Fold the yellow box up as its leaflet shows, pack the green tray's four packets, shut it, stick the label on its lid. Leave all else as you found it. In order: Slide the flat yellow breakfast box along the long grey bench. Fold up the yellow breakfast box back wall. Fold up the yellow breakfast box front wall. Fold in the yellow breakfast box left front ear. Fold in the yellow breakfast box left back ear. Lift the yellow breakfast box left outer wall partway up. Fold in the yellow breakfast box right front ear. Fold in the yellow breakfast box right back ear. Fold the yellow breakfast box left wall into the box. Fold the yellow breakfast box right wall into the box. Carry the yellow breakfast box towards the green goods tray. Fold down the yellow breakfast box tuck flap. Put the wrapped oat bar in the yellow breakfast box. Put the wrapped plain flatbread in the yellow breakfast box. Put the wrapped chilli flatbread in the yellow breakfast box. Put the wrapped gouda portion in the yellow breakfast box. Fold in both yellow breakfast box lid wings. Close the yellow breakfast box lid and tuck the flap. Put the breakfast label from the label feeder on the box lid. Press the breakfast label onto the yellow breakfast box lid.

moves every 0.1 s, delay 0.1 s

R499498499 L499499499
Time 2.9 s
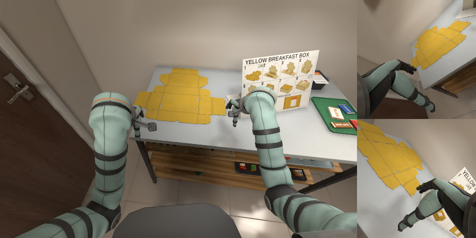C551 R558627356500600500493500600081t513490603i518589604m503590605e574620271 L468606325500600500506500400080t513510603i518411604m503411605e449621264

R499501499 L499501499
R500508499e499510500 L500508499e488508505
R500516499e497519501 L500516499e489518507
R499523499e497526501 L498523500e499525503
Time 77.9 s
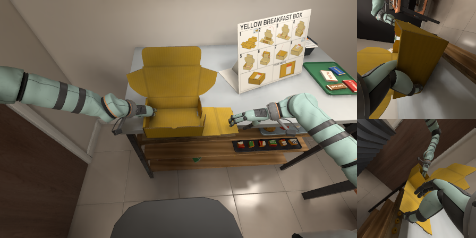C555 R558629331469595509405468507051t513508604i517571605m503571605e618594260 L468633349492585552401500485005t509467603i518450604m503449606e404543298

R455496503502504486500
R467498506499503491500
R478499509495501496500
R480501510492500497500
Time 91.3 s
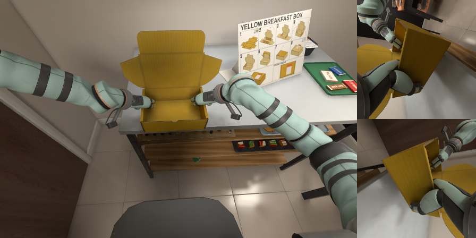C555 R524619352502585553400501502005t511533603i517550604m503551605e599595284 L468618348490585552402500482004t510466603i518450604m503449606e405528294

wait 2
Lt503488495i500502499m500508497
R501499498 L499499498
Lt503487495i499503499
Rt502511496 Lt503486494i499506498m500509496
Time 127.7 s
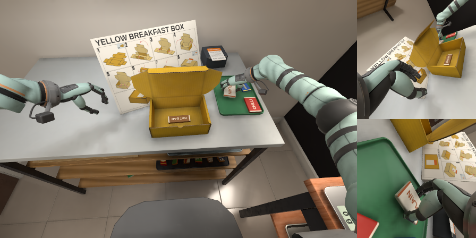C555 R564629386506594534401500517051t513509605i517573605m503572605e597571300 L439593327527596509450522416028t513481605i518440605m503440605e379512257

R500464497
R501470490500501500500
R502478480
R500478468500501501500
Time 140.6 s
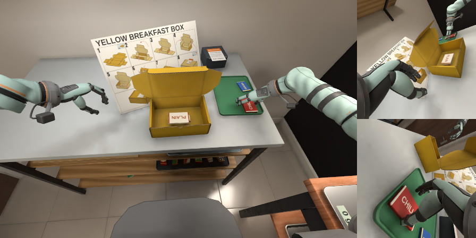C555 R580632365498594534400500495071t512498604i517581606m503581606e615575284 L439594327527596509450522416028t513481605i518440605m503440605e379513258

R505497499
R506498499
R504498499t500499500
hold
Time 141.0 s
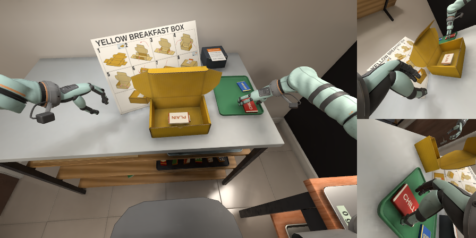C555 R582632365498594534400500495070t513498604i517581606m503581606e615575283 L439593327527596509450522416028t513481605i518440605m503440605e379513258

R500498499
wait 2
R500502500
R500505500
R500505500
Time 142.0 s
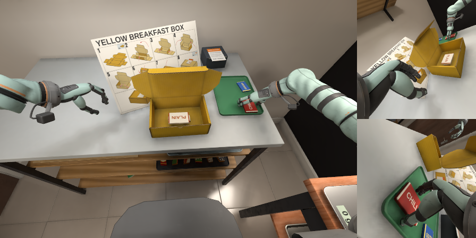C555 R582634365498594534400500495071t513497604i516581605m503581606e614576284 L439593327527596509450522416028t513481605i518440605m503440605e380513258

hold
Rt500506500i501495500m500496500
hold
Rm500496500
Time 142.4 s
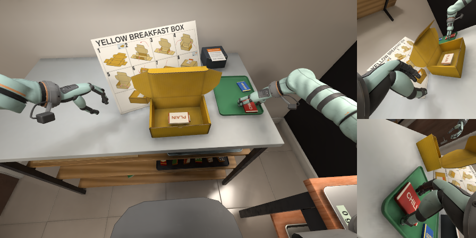C555 R582634365498594534400500495065t513501604i517581605m503578606e614576284 L439594327527596509450522416028t513481605i518440605m503440605e380513258

Rt500505500i501494500m500495499
Rt500505500i501493500
Rt500505500i501493501m500495500
Rt500505500i501492501m500495500
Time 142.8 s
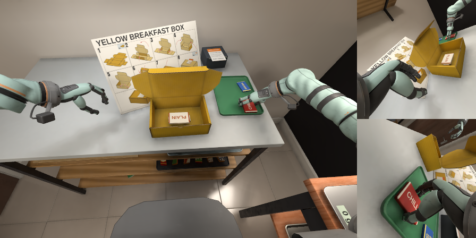C555 R582634365498594534400500495058t513506604i517578605m503574605e614576284 L439594327527596509450522416028t513481605i518440605m503440605e380513258

Rt499500500m500500501
Rm500501500
hold
hold
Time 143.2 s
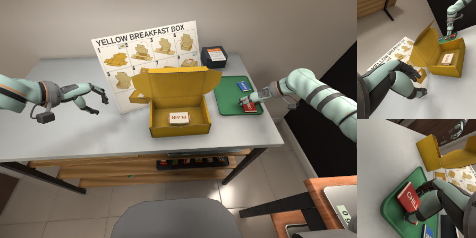C555 R582634365498594534400500495056t512506604i517576605m503574605e614576284 L439594327527596509450522416028t513481605i518440605m503440605e380513258

hold
Rt501501500i501499500
Rt501507500i501495501m500498500
Rt501512500i501491501m500496500
Rt501514499i501489500m500495499
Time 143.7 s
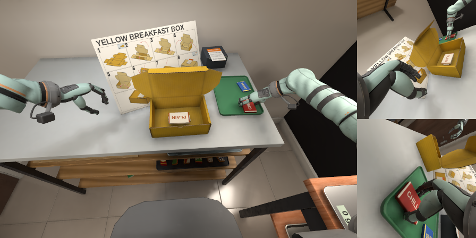C555 R582634365498594534400499495055t513508604i517577605m503574605e614576284 L439594327527596509450522416028t513481605i518440605m503440605e380513258

Rm501493499
Rt500511499i501489500m501492499
Rm501491499
Rt500512499
Rm500492499
R501500499
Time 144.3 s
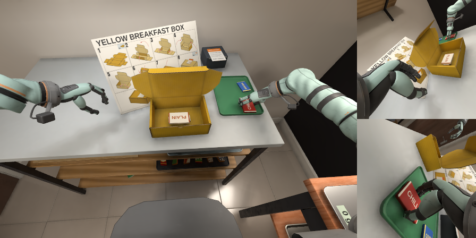C555 R582634365498594534400499495051t513510605i517574605m504574605e614576284 L439594327527596509450522416028t513481605i518440605m503440605e380513258

R501496499
R501490499e503492501
R500481499e505488501
R500473498e506486500
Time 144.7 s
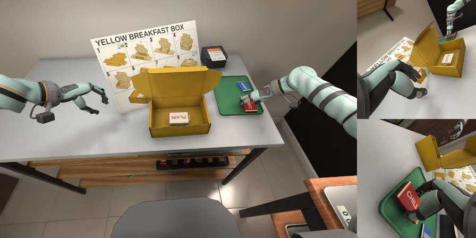C555 R582630365499594534400500495051t513509605i518573606m504573605e615573283 L439593327527596509450522416028t513481605i518440605m503440605e379512257

R500465498e506483500
R498467494500502500500
R496475486500505500500
R490480475502509496500
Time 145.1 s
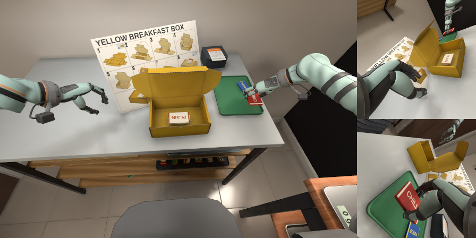C555 R582618363500594534400501498051t513509605i518573606m504573605e618567282 L439593327527596509450522416028t513481605i518440605m503440605e380513258

R480477466504515490500
R472477463506519485500
R467481467509518482500
R465486475511517480500
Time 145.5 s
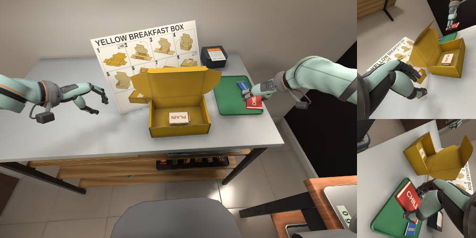C555 R573610350525589538404518521051t513509605i518573606m504573605e626554273 L439593327527596509450522416028t513481605i518440605m503440605e379513258

R466489481513517480500
R465490485515517481500
R462490486517518482500
R456490486517520487500
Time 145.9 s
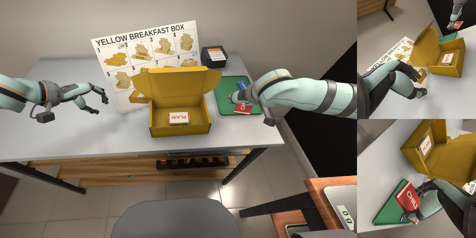C555 R559605342560567544422537550051t513509605i518573606m504573605e621555282 L439593327527596509450522416028t513481605i518440605m503440605e380513258

R450491486517521495500
R447492489515520505500
R448494492510519515500
R455496496505518521500e457498521
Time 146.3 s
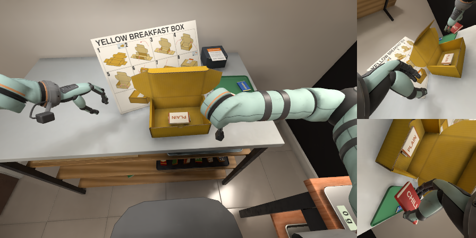C555 R538602337573558537442523578051t513509605i518573606m504573605e597566302 L439593327527596509450522416028t513481605i518440605m503440605e380513258

R461497498502518525500e468492515
R464500500500517526500
R464503503498517526500
R463507507497518524500
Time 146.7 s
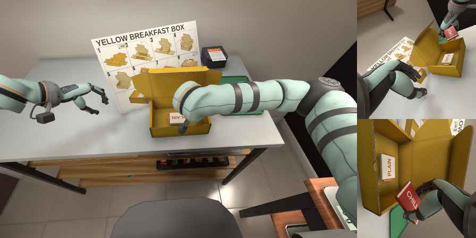C555 R520603337556581521460504592051t513509605i518573606m504573605e581566310 L439594327527596509450522416028t513481605i518440605m503440605e380513258

R461513512497520521500
R466517515497519515500
R477518515498514509500t500514498i499492499
R489513511500508504500
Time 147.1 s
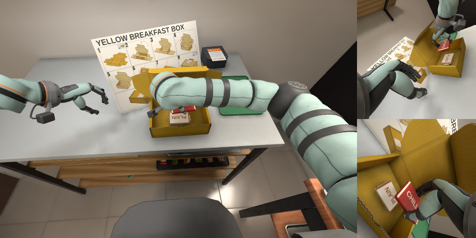C555 R504609342536593504487501599051t513509605i518573606m504573605e567570311 L439594327527596509450522416028t513481605i518440605m503440605e380513258

R498505504
hold
hold
R501499499
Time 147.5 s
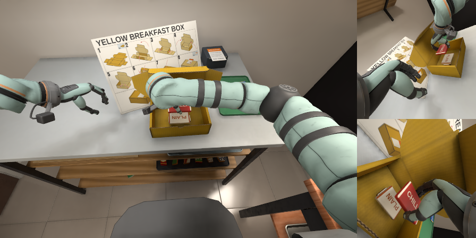C555 R502612344534594502491501600051t513509605i517572605m503573605e563573311 L439593327527596509450522416028t513481605i518440605m503440605e380513258

R501502499
R501508499
R501518499
R501530499501500501500
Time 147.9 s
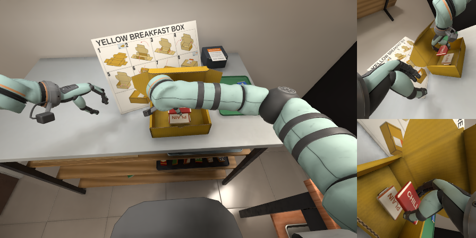C555 R502615344534594502491501600051t513509605i517572605m503573605e563574310 L439594327527596509450522416028t513481605i518440605m503440605e380513258

R502532499
R501527499
R501517499
R501507498
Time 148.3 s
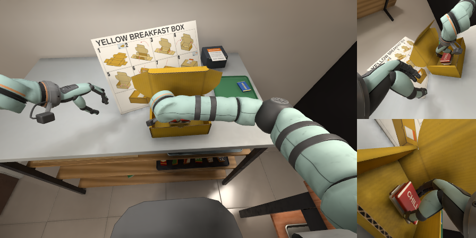C555 R502628344534594503491500600051t513509604i517572605m503573605e563581308 L439594327527596509450522416028t513481605i518440605m503440605e380513258

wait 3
Rt501507500i500496500m500497500
Rt501500500i500499500m500499500
Rt500499500i500501500m500501500
Rt500499500i500502500m500502500
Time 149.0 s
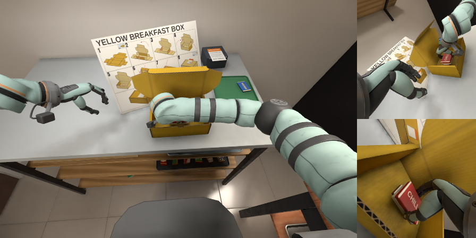C555 R502629344534594503491500600052t512508604i517573605m503573605e563582307 L439594327527596509450522416028t513481605i518440605m503440605e380513258

Rt500498500i500502500m500502500
Rt500497500i500503500m500503500
Rt500491500i500507500m500507500
Rt500492500i500505500m500505500
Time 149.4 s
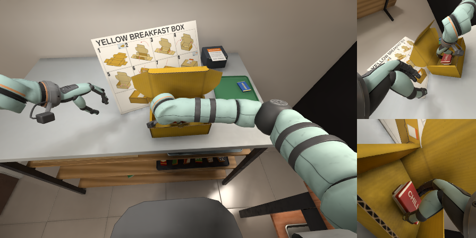C555 R502629344534594503491500600059t512505604i517576605m503576605e563582307 L439594327527596509450522416028t513481605i518440605m503440605e380513258

Rt500495500
Ri501500500
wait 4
R502498499
hold
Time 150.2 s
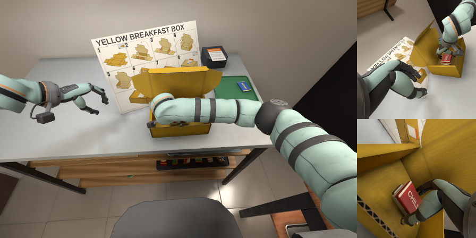C555 R502629344534594503491500600069t512499604i518580605m503580605e563582307 L439594327527596509450522416028t513481605i518440605m503440605e380513258

R502499499
hold
hold
R500491499t500497500i500502500m500502500
R500483499499500500500t500492499i500505500m500508500
